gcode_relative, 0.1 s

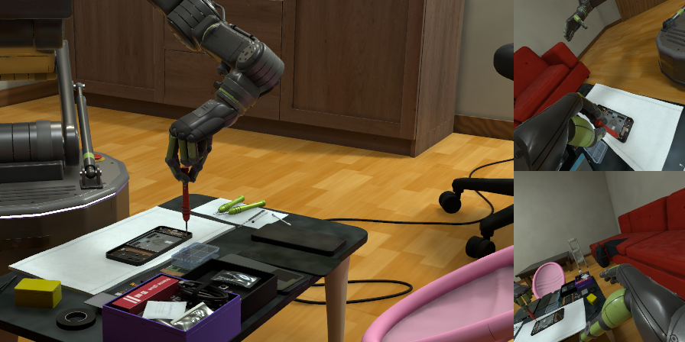R 580 -169 519, 6 86 -50, 97 6 22, 96, tips 15 -12 123, 21 106 124, 4 106 125, -13 107 122, -28 104 102. L 557 304 391, -4 -9 -99, -19 98 -8, 0, tips 13 -41 124, 24 -56 126, 6 -54 125, -11 -43 56, -22 -42 51. Camera 1878 70 796, -93 25 -28, 25 97 2

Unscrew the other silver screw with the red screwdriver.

T2 G91 G1 X-0.6 Y0.1 Z-0.1 A0.0 B0.1 C4.6 S0.0
